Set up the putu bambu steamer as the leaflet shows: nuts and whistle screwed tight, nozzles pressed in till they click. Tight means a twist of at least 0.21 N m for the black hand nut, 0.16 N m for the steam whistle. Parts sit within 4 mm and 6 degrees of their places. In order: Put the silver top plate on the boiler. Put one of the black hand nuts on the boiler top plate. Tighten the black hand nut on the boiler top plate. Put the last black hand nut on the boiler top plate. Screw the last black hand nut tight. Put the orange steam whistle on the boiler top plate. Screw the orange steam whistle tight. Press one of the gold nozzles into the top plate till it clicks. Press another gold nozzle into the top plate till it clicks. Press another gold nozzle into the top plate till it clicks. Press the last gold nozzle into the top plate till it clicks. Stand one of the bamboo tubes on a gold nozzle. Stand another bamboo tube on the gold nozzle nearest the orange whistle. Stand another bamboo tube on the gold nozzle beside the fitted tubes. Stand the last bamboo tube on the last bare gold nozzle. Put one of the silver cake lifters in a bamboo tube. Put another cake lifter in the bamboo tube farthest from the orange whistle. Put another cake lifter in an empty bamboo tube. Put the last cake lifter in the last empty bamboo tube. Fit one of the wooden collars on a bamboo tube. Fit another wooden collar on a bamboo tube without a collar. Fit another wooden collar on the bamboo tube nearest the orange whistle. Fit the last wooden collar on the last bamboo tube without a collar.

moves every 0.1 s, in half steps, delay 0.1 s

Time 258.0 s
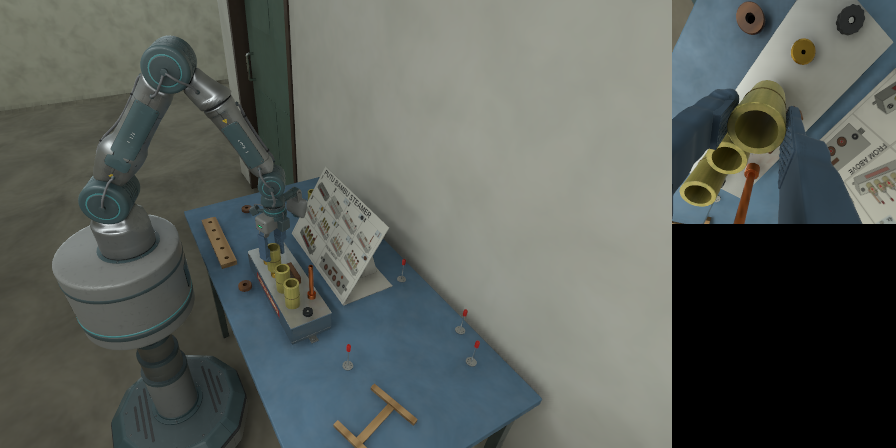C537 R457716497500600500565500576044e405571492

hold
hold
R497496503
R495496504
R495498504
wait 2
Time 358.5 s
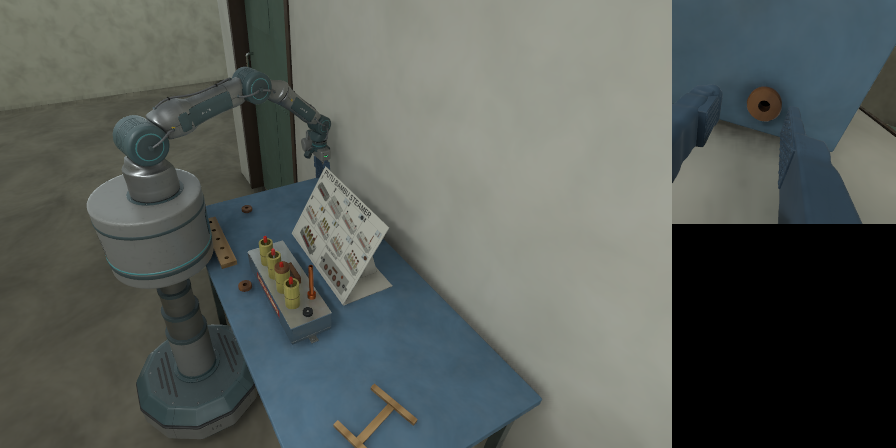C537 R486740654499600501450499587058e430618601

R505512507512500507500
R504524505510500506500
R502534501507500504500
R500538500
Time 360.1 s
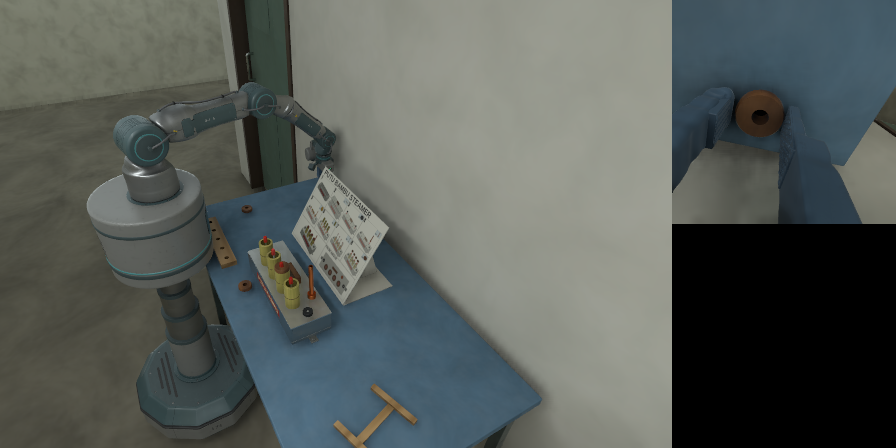C537 R488753655494599509450489586043e434631599

R498498499502500501490
R499498497502500501490
R499496497500500500490
R498490496
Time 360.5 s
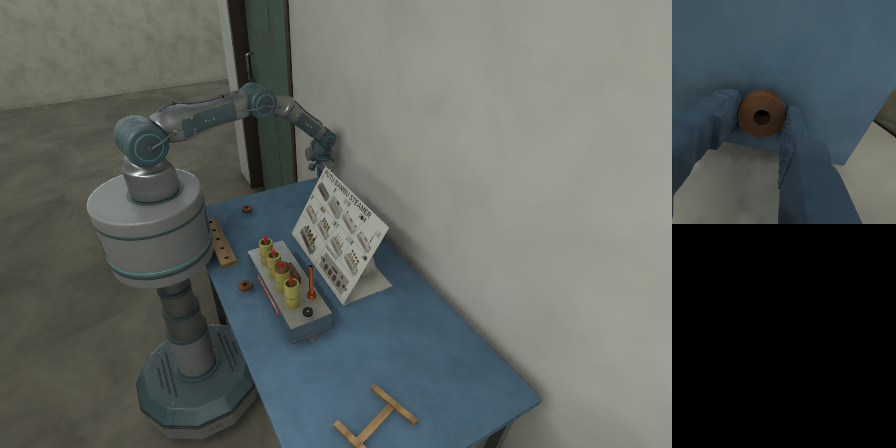C537 R488753655494599509450489586042e434631599

R498480496
R499462497496500495500
R500450496490500494500
R500450496486500492500
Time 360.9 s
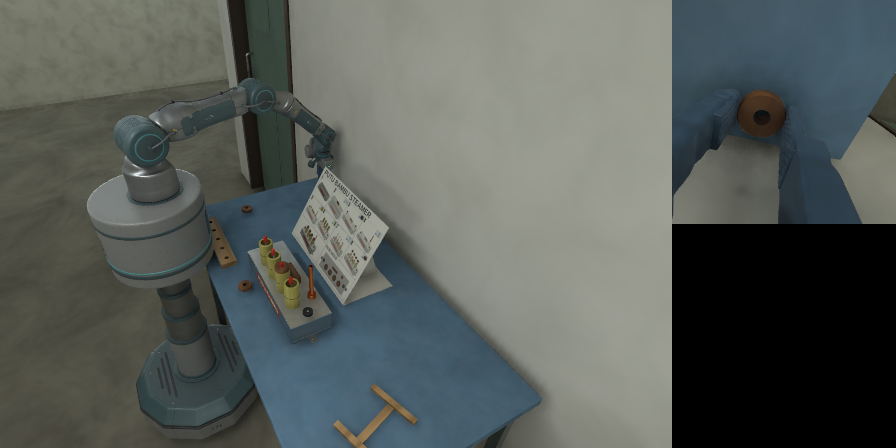C537 R488748655496600507450492586042e433627599

R499464495488500493500
R498480496493500496500
hold
hold
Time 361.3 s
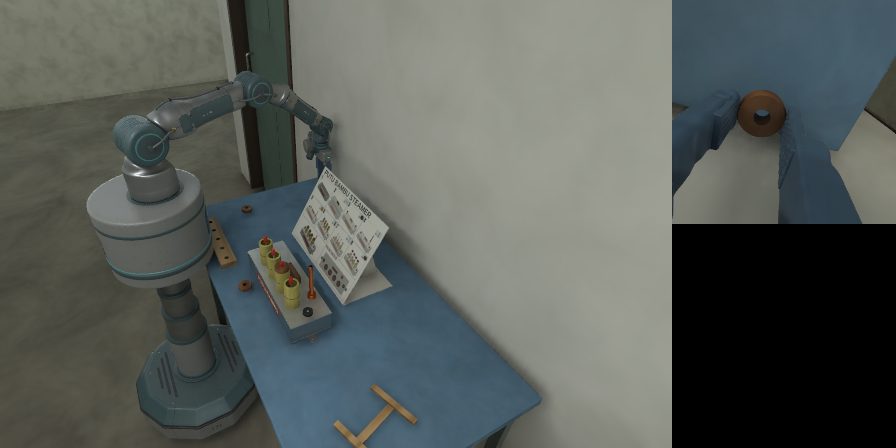C537 R488742654500600500450500587042e431622601

R499496497
B499500500
B493500500
B481499500
B466497500
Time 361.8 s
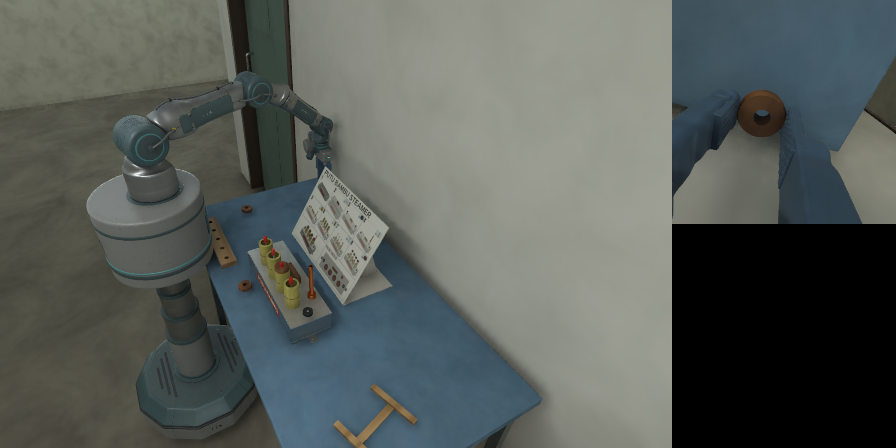C537 R488742654500600500450500587042e430622600

B454496500
B446495500
B441495500
B439495500
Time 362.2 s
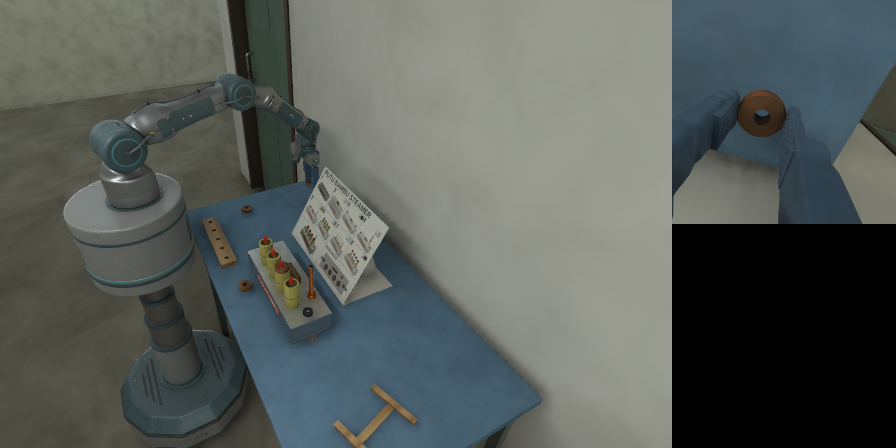C537 R472741644500600500450500587042e414621590

B441495499
B447495499
B456496500
B469498500
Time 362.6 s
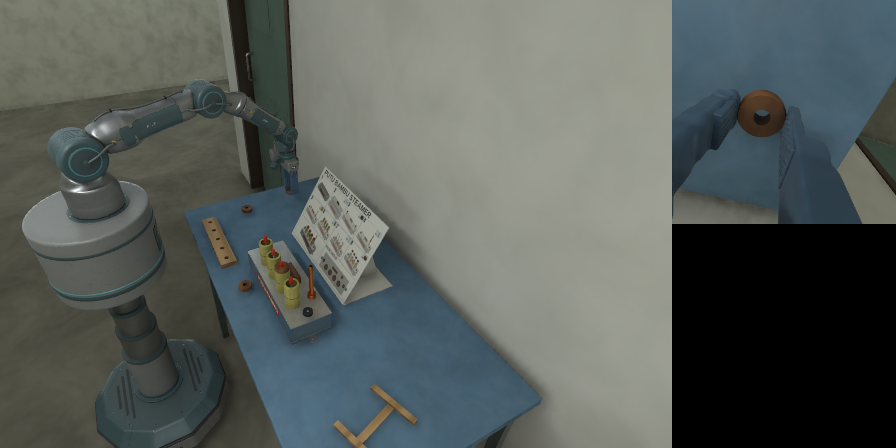C537 R451742630500600500450500587042e394622577

B483499500
hold
hold
hold
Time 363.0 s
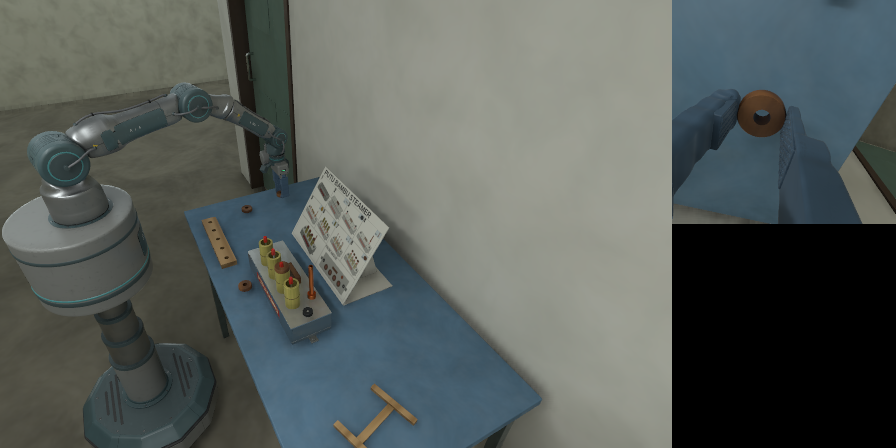C537 R444742626500600500450500587042e386623572

hold
hold
hold
hold
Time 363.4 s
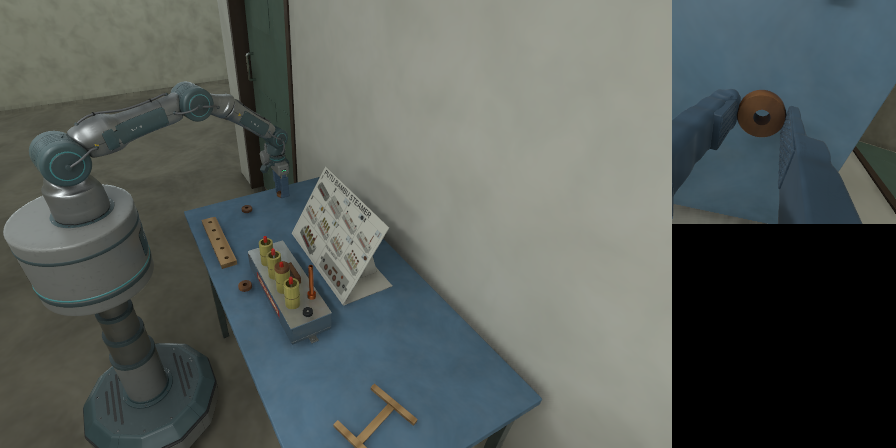C537 R444742626500600500450500587042e386622572

R499488486500498500500
R499478469500494500500
R500464444500486500500
R500456426500480500500
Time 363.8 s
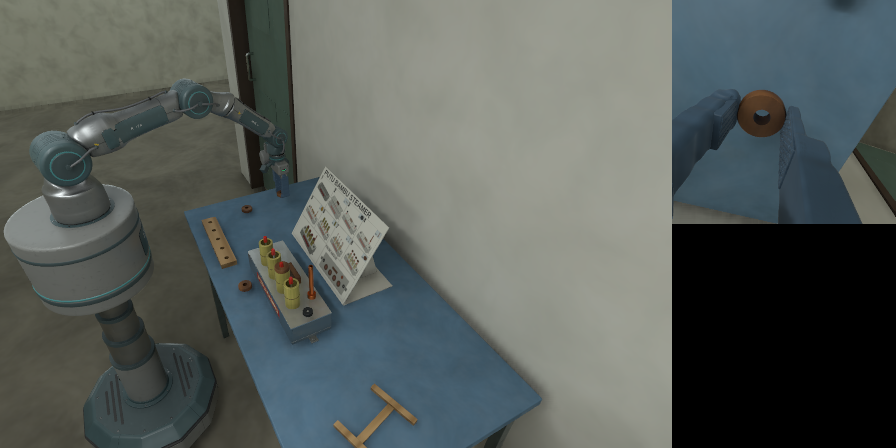C537 R444740623500600500448500586042e387618571

R502452408500478500500
R501452398499476502500
R502452393499474502500
R501452393497472500500
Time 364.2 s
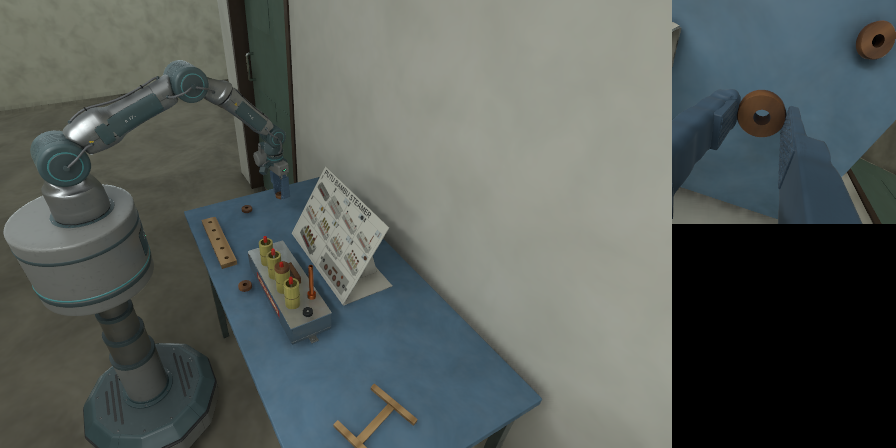C537 R445731605500600501435499576042e388601561

R501454394497472500500
R503454395497474500500
R503454395498474501500
R503452396498474501500
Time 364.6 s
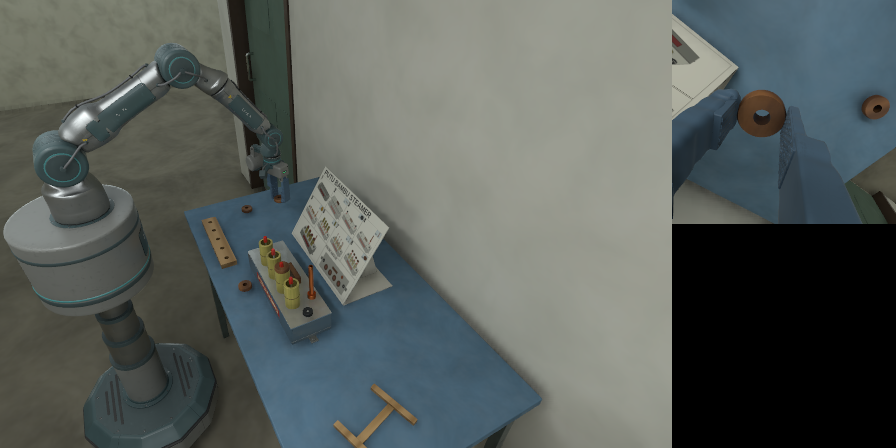C537 R445721583501600501421500561042e388587549

R503452396498474501500
R502454395498474501500
R501454396498472501500
R502454396497472499500
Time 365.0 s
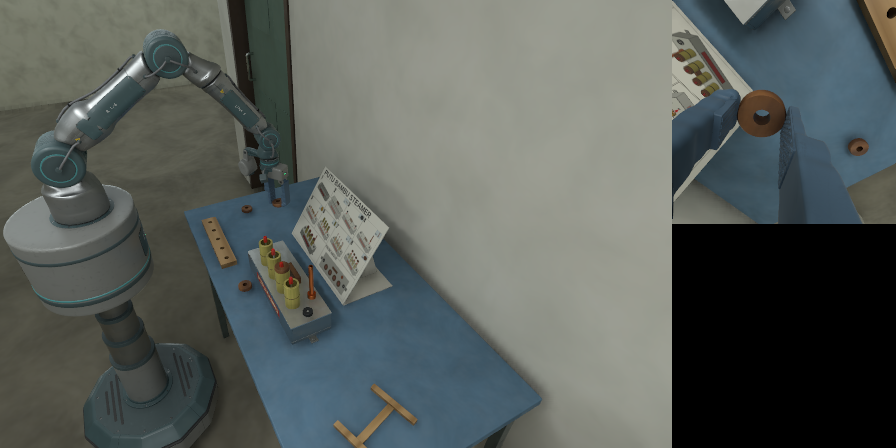C537 R446712561500600501410500545042e387576535

R501454397497474499500
R502454395498474501500
R502454394496474501500
R502458396498474501500
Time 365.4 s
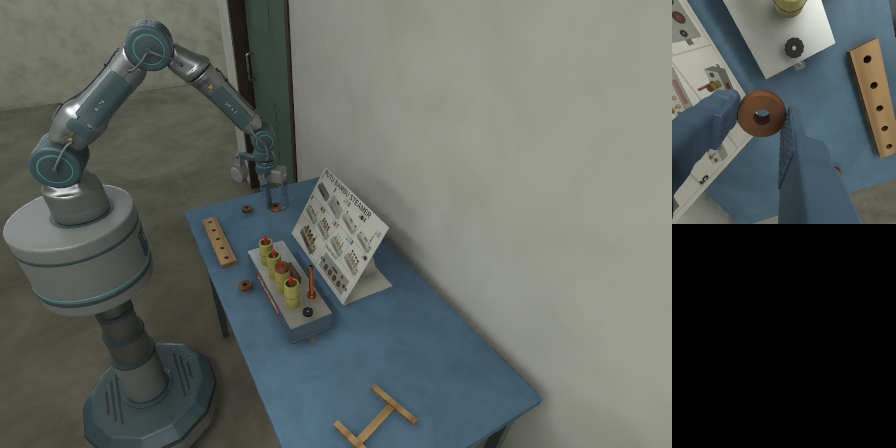C537 R447702539500600501403500525042e384567522

R502468393498472500500
R501482391498472500500
R503496391498472500500
R501510394498472500500
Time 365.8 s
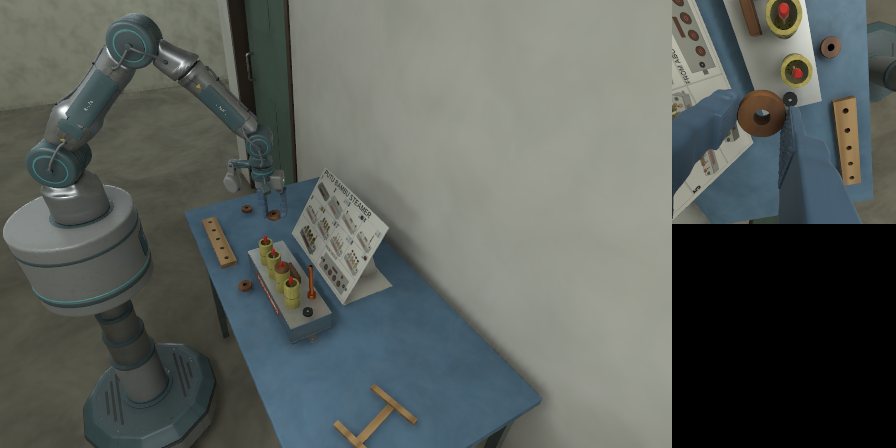C537 R448696515500600501400500505042e381563509

R500526408498476500500
R500538428498482498500
R501534454496488498500
R499522478
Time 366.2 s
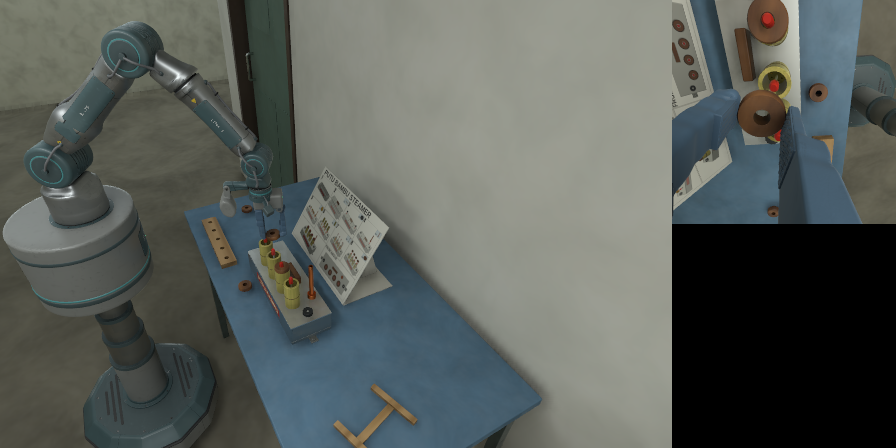C537 R448701496499600501401500487042e384566499

R497508493498498500500
R496502499
hold
hold
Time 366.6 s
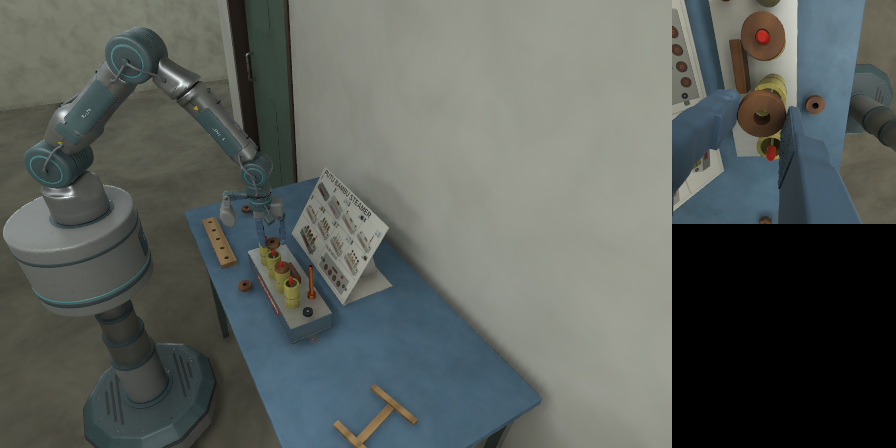C537 R449705492500600500401500484042e386568498

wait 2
R497496504
hold
R495498503
R496498501
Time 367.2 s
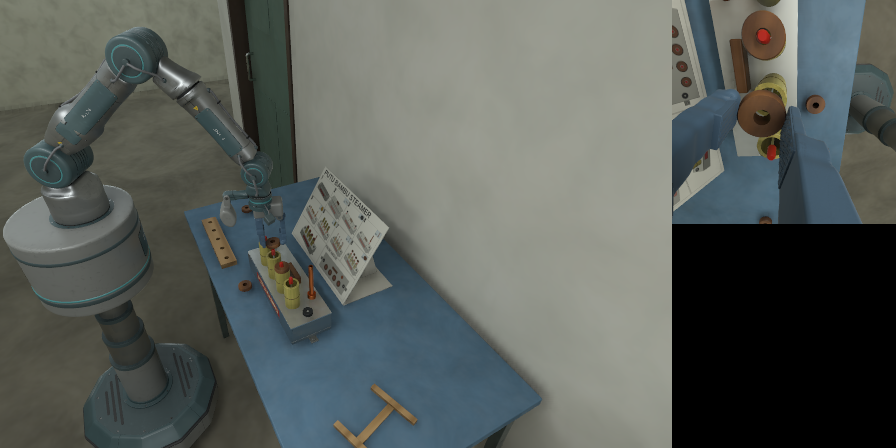C537 R449705493500600500401500484042e386568498

hold
hold
R496498501500500502500
R496500501499500506500
R495504503498500512500
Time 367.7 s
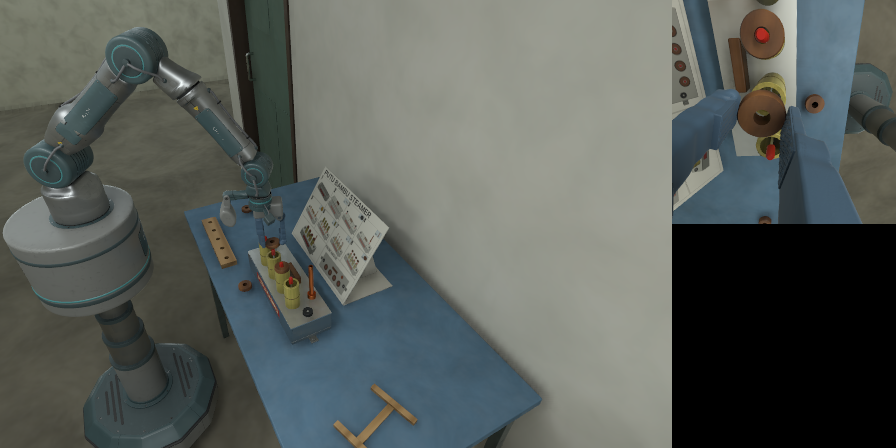C537 R448705493499600500401499484042e386568498

R495508503498500514500
R496506501498500510500
R496502499499500506500
R494502499
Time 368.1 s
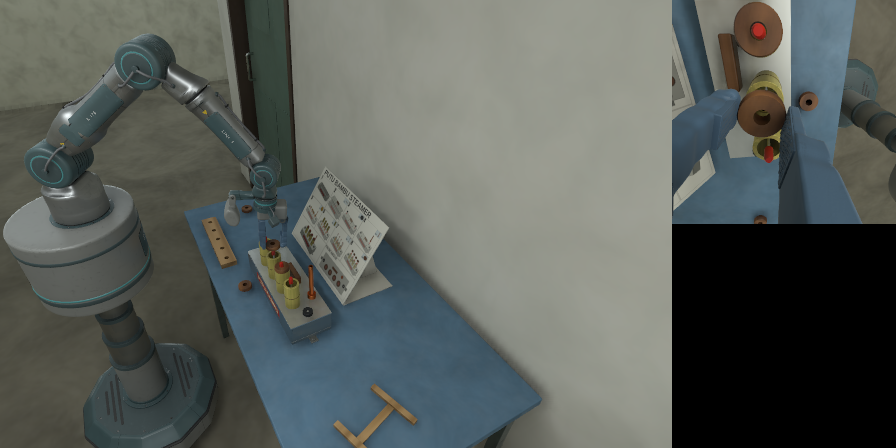C537 R448706493490600499402490484042e389571498

R496510501
R498516502
R498522502
R498522502
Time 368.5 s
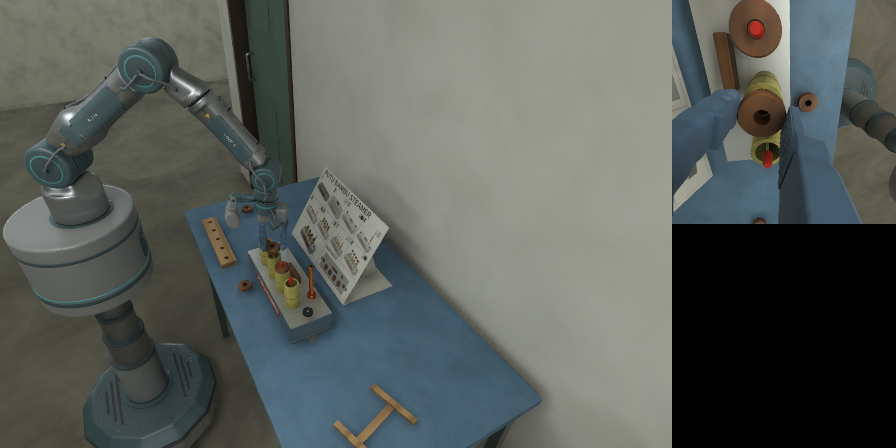C537 R448710493489599498402489484042e391573498

R496520501
R498514500
R498510500
R498504500
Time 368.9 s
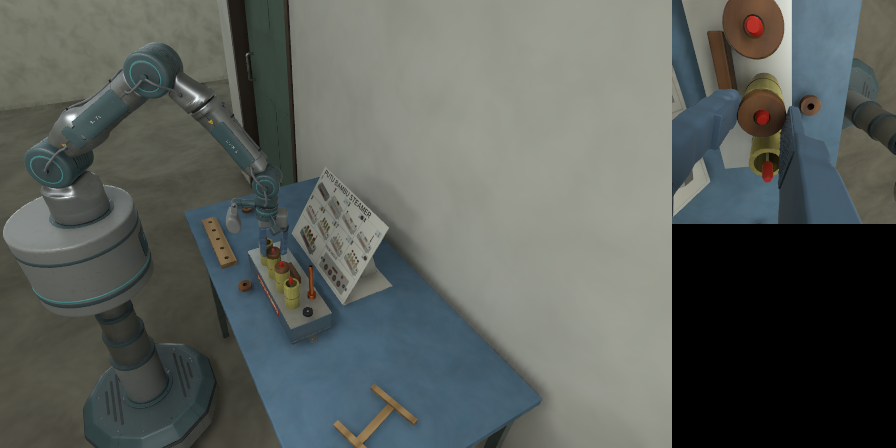C537 R448714493490599498402489484042e393576498

R496502501
hold
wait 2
R498498500500500500510
R498498500500500500509
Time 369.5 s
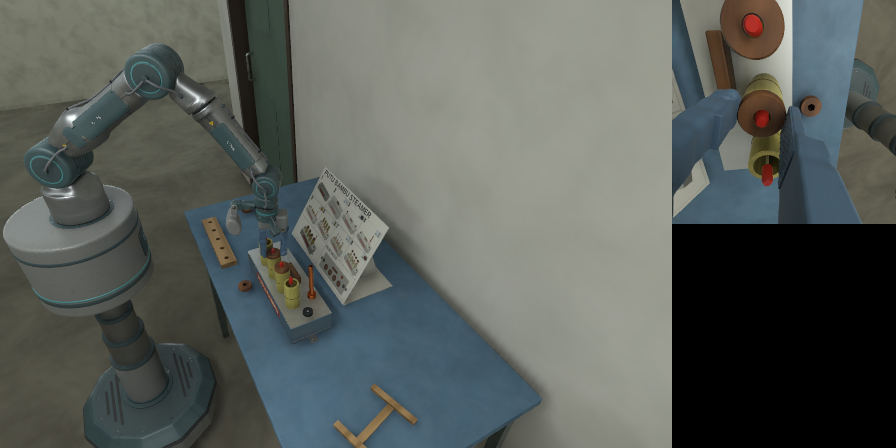C537 R448715493490599498402490484042e394577498

hold
hold
R496494501
R494490501
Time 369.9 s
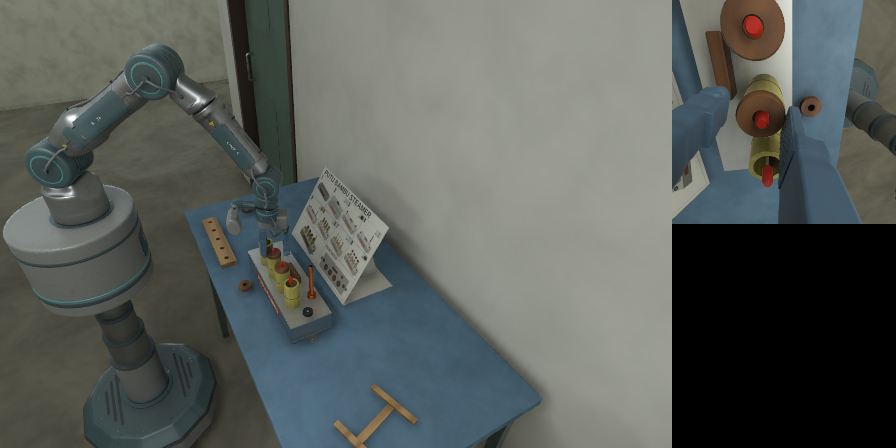C537 R448715493489599499402489484052e394577498

R492482501
R494476501
R492468501500504500507
R487458504498514500500
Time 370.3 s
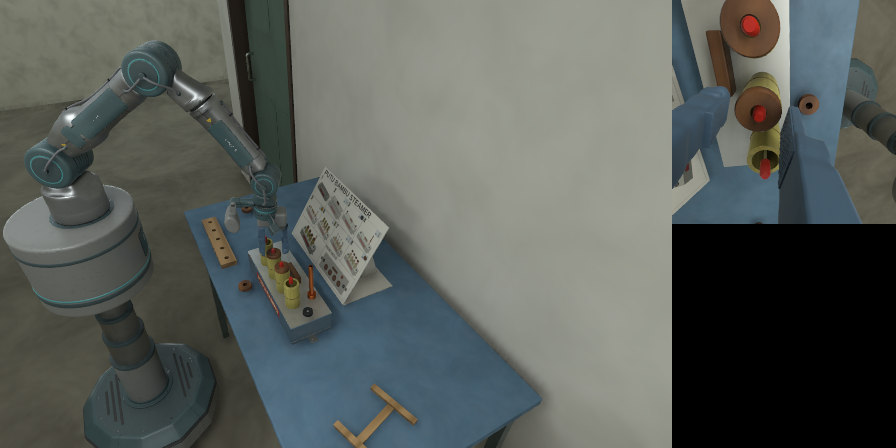C537 R447712493490599499402490484052e392575498

R479460507498530498500
R469472511496544496500
R459488512496558494500
R455494516496566494500
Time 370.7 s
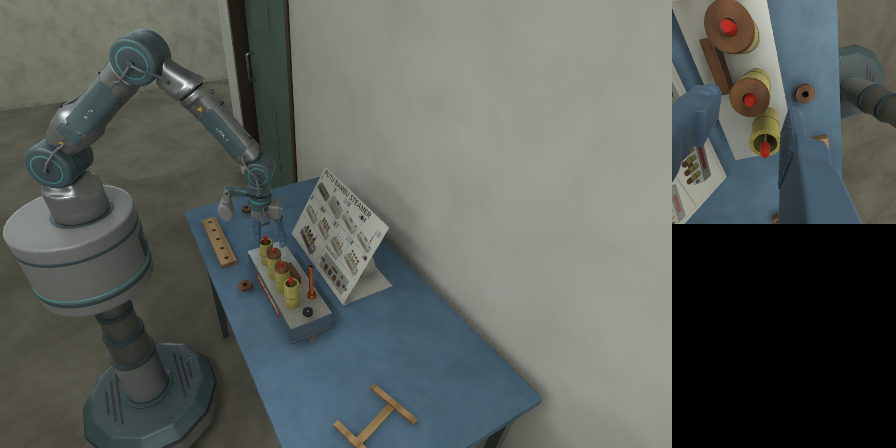C537 R443705494491600499401491505059e386568499

R452500516497572494500
R453506517498574492500
R452520516499572494500
R453538516499568496500
